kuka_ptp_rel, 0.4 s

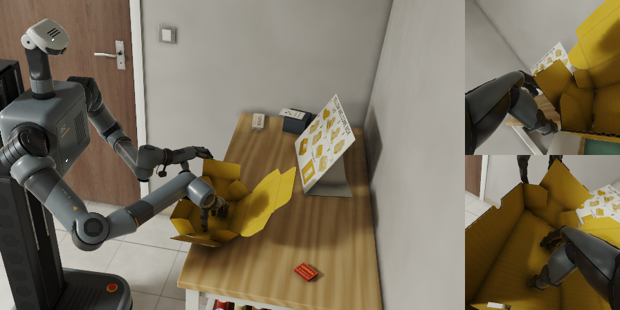R joints 44 31 -48 91 66 -61 -22, 587 5 799, 2 0 -100, 30 95 0, 72, tips 16 4 124, 28 91 125, 6 94 124, -17 94 121. L joints 2 36 -44 120 -48 -83 85, 516 214 872, 55 30 -78, -67 -40 -62, 76, tips 19 -2 124, 28 -96 125, 6 -94 125, -17 -95 121. Torso joints 602. Base. Camera 753 -1262 1870, -7 85 -53, 99 12 6

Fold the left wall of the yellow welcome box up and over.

R: GRIP(77.8)
L: PTP_REL {A1 -0.06, A2 -4.07, A3 -5.14, A4 -0.61, A5 -5.00, A6 -3.88, A7 0.19}
L: GRIP(79.0)
L: SET_thumb({thumb_x -0.7, thumb_y 1.5, thumb_z -0.1})
